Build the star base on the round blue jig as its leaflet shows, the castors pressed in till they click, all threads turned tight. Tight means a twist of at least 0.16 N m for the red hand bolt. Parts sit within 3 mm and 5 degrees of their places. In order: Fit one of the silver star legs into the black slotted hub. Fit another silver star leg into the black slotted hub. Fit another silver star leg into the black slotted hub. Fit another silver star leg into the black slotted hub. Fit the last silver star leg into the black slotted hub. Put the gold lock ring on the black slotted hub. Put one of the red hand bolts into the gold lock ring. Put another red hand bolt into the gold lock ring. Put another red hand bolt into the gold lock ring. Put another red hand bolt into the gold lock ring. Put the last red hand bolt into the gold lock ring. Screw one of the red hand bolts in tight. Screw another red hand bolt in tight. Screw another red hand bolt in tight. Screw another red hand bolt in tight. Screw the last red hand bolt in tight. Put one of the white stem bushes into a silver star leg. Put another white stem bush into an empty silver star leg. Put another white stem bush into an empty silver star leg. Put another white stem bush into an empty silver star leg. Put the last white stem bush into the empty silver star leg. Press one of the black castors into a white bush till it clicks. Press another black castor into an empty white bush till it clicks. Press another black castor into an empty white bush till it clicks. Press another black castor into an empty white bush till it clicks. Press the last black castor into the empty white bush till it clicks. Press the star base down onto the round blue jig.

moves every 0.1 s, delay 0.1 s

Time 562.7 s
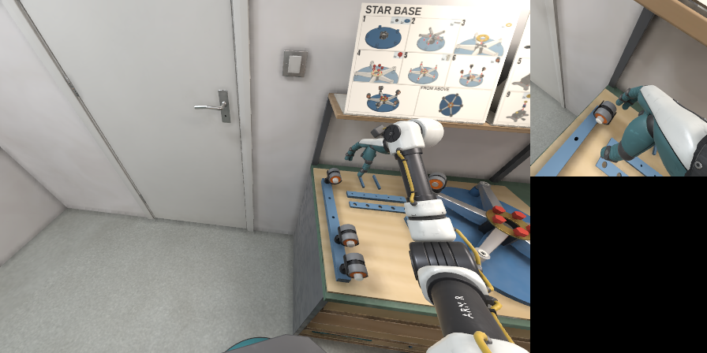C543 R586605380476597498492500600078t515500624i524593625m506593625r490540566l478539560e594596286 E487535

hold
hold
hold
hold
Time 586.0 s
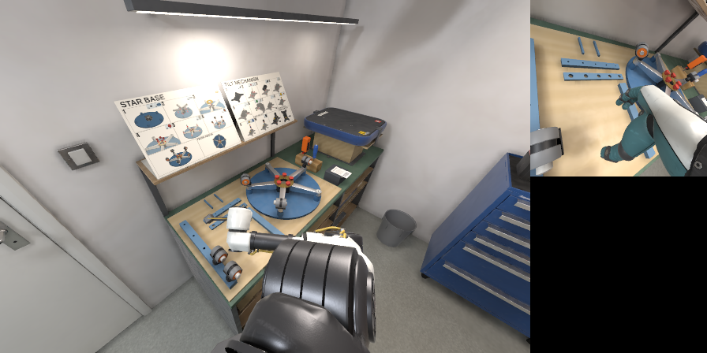C538 R472666370495600500493500600078t515500624i524593625m506593625r490540566l479539559e551615314 E435538

R480504482500481499500
R480504482501480498500
R480504482501480498500
R480505482501480499500
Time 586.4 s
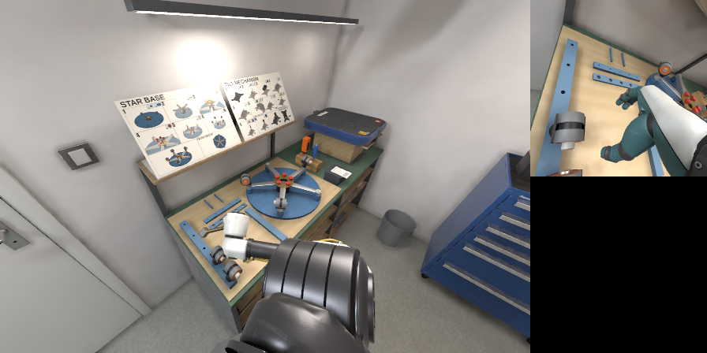C538 R464669363497600499466500594078t515500624i524593625m506593625r490540566l479539559e549620308 E435538

R480504483500481499500
R480504483501481499500
R480504483501481499500
R483504485501483499500
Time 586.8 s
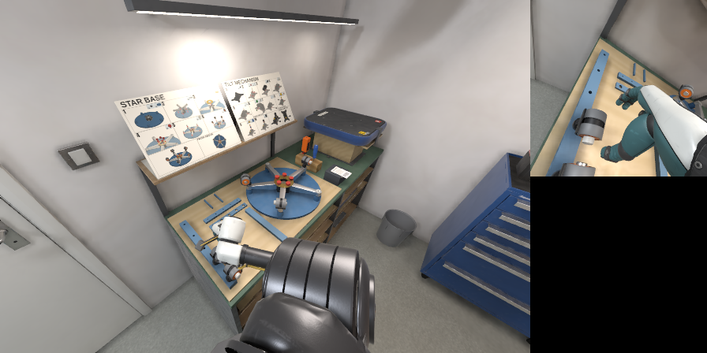C538 R456671356499600500442500581078t515500624i524593625m506593625r490540566l479539559e545626303 E435538

R487502488501487499500
R493501493500493500500
hold
hold
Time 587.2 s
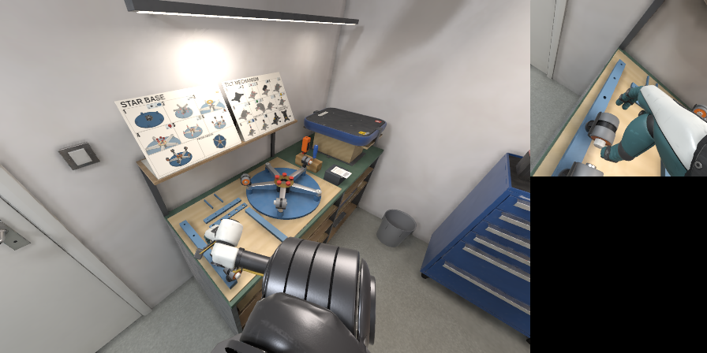C538 R452672352500600501430500571078t515500624i524593625m506593625r490540566l479539559e541629299 E435538

hold
R499499499
R500503498
R501510497500500499500
R502516497
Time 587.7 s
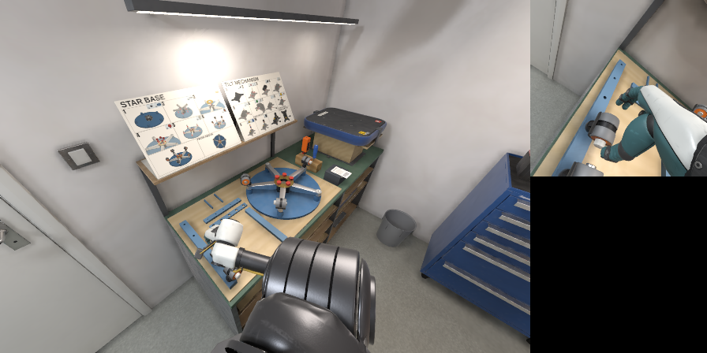C538 R452673352500600500430500571078t515500624i524593625m506593625r490540566l479539559e541628299 E435538

R501518497
R501518498500499500500
R500516499
R500511499
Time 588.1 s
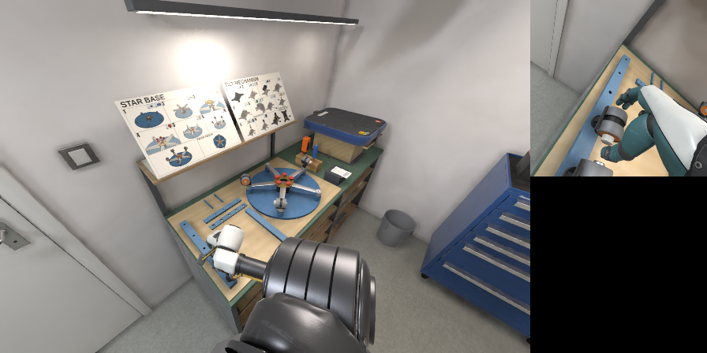C538 R453680351500600500430500571078t515500624i524593625m506593625r490540566l479539559e540631295 E435538

R499505499
hold
hold
Rt500506500i500495500m500495500
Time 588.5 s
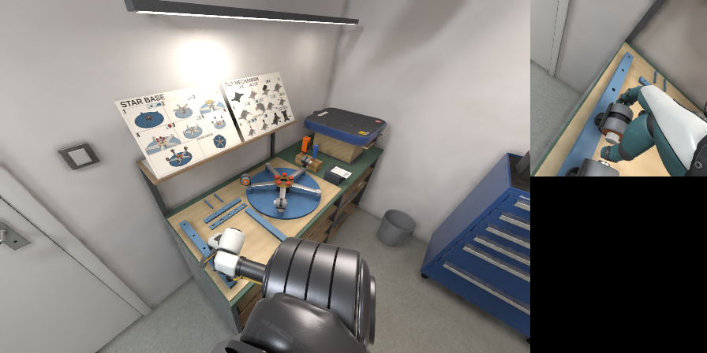C538 R453683351500600500429500571078t515500624i524593625m506593625r490540566l479539559e540631294 E435538

hold
Rt500506500i500495500m500495500
Rt500505500i500495500m500495500
Rt500505500i500495500m500495500
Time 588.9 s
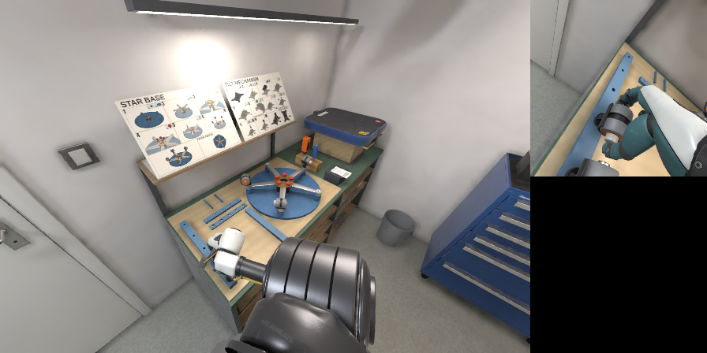C538 R453683351500600500429500571066t515506624i524588625m506588625r490540566l479539559e540631294 E435538

Rt499500500i500499500m500499500
Rt501523498i499489500m500490499r500500499l500500499
Rt503547488i498477497m499478495r500500497l500500497
Rt506561475i498468493m499469490l501500497
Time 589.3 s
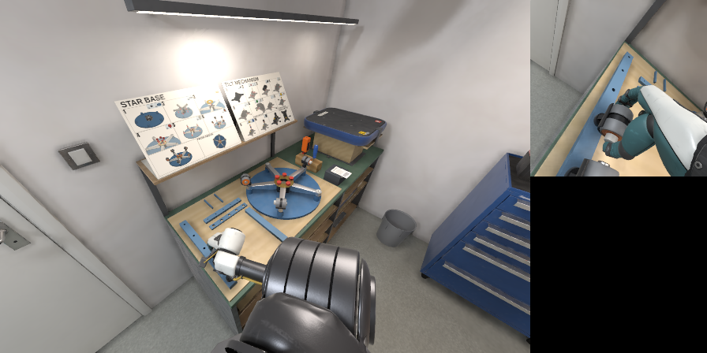C538 R453683351500600500429500571061t515509624i524585625m506586625r490540565l478539559e540631294 E435538

Ri497470494r500500497
R499494500t506561474i497467493m500466489r500500497l501501498
R499484500i497467492l501501498
R500473502500501500500t506560473r500500497l500500498
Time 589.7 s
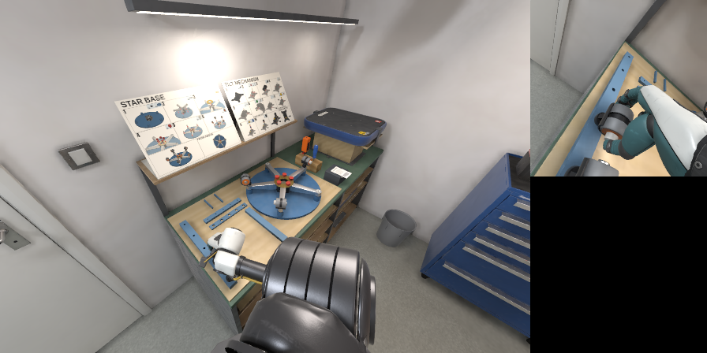C538 R453682351501600500429501571058t516511625i525583625m506586625r490540561l479540555e540631294 E435538

R501465505500502500500l500500498
R505464516500506500500r500501497l500500498
R512470529500512500500
R518478542500517500500l500501498
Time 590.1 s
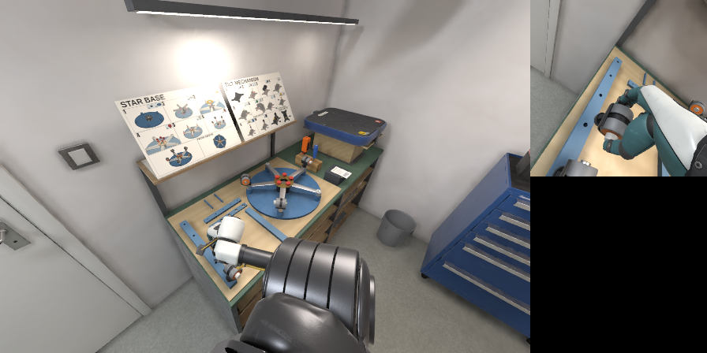C538 R455670356500600500433501575058t516511625i525583625m506585625r491541558l479540553e544626303 E435538

R520485548500519500500r499501498
R521487551501519500500
R521488550501519500500
R521488550501520500500
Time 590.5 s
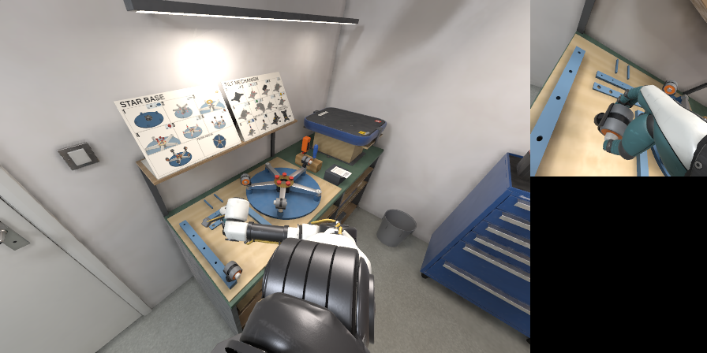C538 R463664375500600500455500589058t516511625i525583625m506585625r490542556l478541551e548612319 E435538

R521488550500520499500
R522488551500520499500
R521488550501520500500
R521488550501520500500
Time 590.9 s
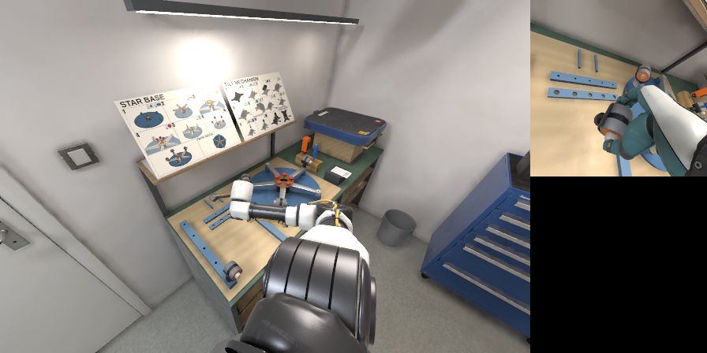C538 R472660396500600499482501598058t516511625i525583625m506585625r490542556l478541551e547603328 E435538

R521488549501519499500
R519489543500516499500
R514492531500513500500
R508494519501508500500
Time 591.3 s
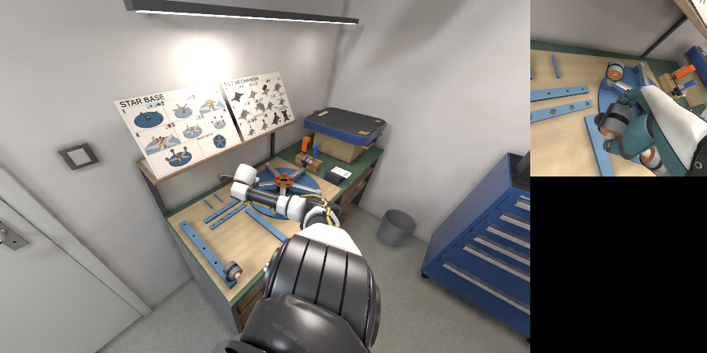C538 R481656415500600499507501600058t516511625i525583625m506585625r490542556l478541551e538603332 E435538

hold
R501497500
hold
hold
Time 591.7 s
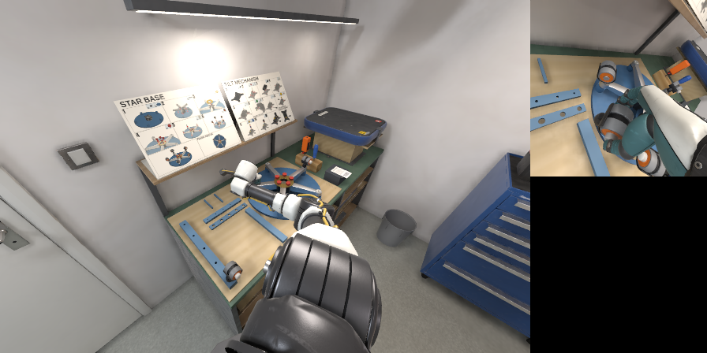C538 R482655419500600500512500599058t516511625i525583625m506585625r490542556l478541551e534604333 E435538

hold
B499496496
B498490489
B496483480
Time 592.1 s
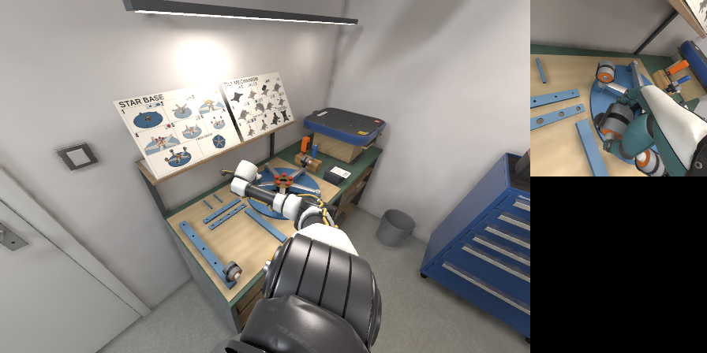C538 R483655419501600500512500599058t516511625i525583625m506585625r490542556l478541551e534604333 E435538

R502500501 B494476472
B492469465
B491465461
B491462457
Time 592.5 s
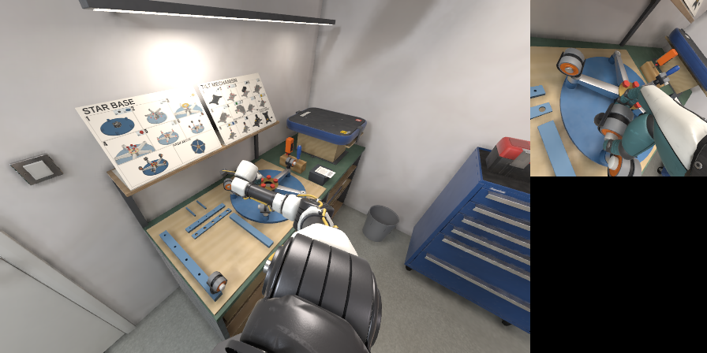C538 R483656419501600500512500599058t516511625i525583625m506585625r490542556l478541551e532604332 E435538

B490461454
B490460454
B490462456
B490463458
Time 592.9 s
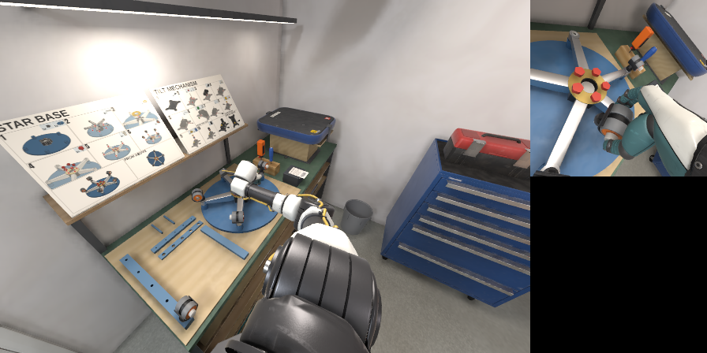C538 R482655419500600500512500599058t516511625i525583625m506585625r490542556l478541551e531604331 E435538

B491468462
B493472468
B495479475
B497485483
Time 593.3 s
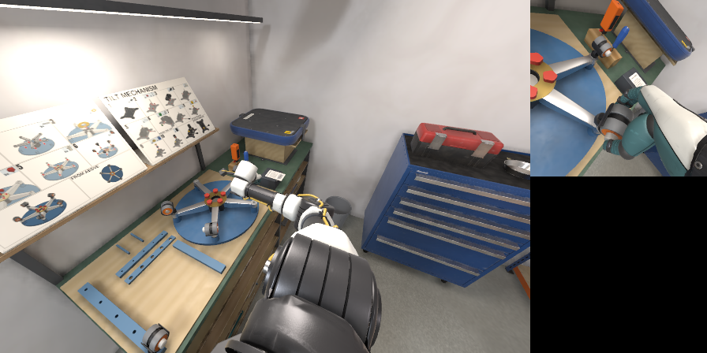C538 R482656418500600500512500599058t516511625i525583625m506585625r490542556l478541551e532604331 E435538

B498493491
hold
hold
hold
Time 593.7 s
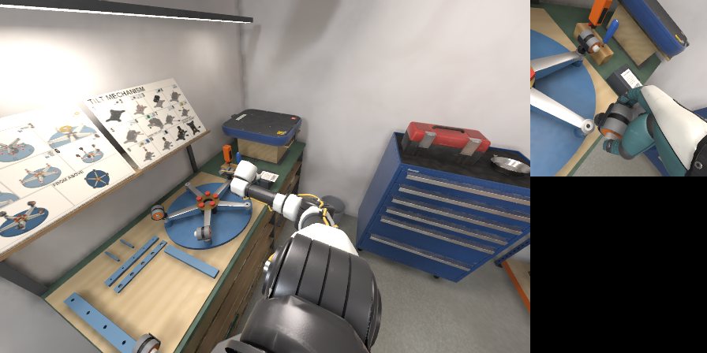C538 R482655418500600500512500599058t516511625i525583625m506585625r490542556l478541551e534604332 E435538

hold
hold
hold
hold
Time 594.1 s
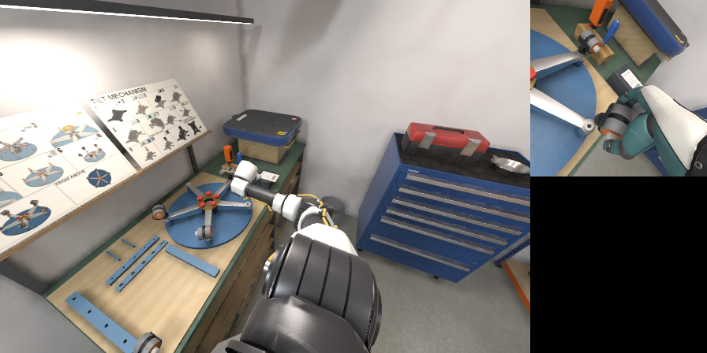C538 R482656419500600500512500599058t516511625i525583625m506585625r490542556l478541551e534604333 E435538

hold
R499504497
R498512497
R498516497
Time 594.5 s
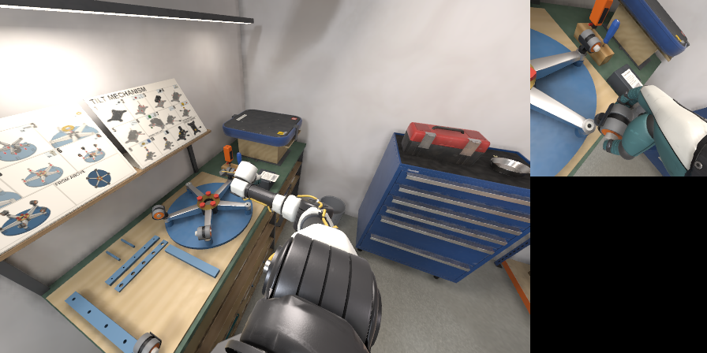C538 R482657418500600500512500599058t516511625i525583625m506585625r490542556l478541551e534604333 E435538

R499514499
R499508499t507561472i495467491r500501500l500501500
hold
R500498498
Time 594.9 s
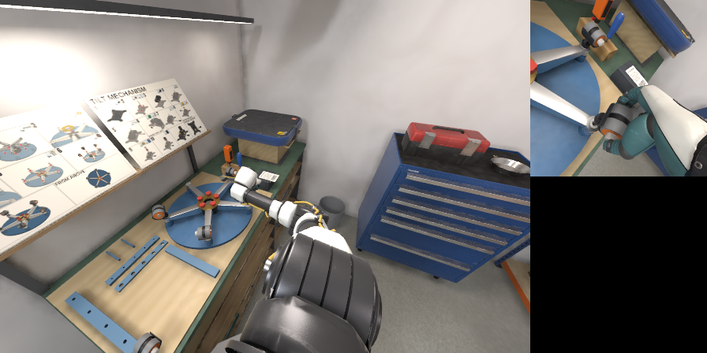C538 R482663418500600500512500599058t516511625i523583625m505585625r490542556l478542551e531608330 E435538

R500498498
hold
R499498499500499500500
R499497500498496498500
R499496500497494497500
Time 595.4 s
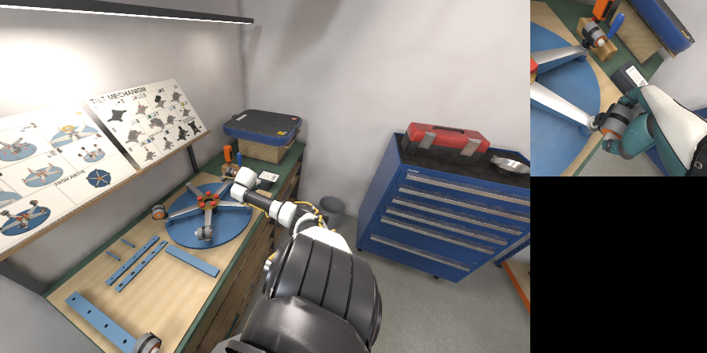C538 R482663418500600500511500599058t517510625i522583625m505585625r490543556l478542551e531609330 E435538

R499496501497493497500
R499498500497494497500
R499499499t504561472i498468492
R499501499
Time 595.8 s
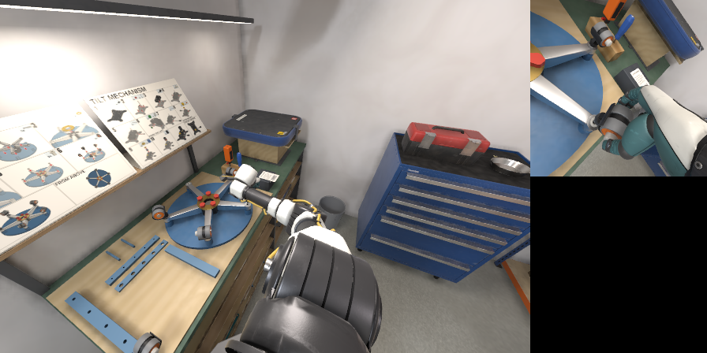C538 R481662419505600496503504600058t517510625i522583625m504585625r490543556l478542551e529608331 E435538

R500502499
R500503499
R500504498
R500503498
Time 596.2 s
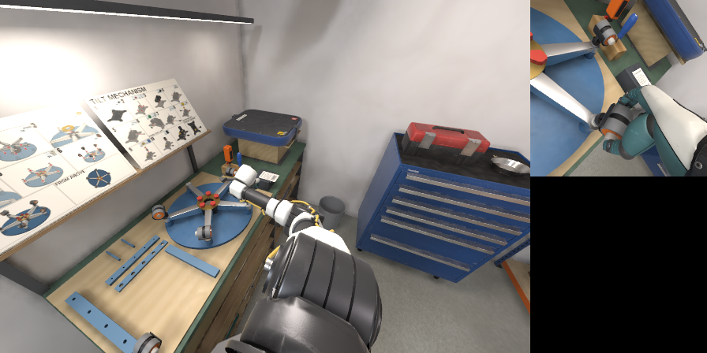C538 R481664419505600495502505600058t516510625i522583625m505585625r490543556l478542551e527609331 E435538

hold
hold
R500498499
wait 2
R500501498t504561472m502467489
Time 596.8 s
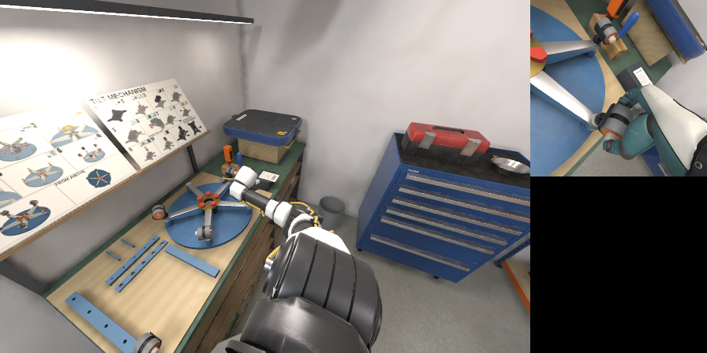C538 R481665419505600495502505600058t516510625i522583625m505585625r490543556l478542551e527609330 E435538

R500504498
R500504497
R499502497
R500501496
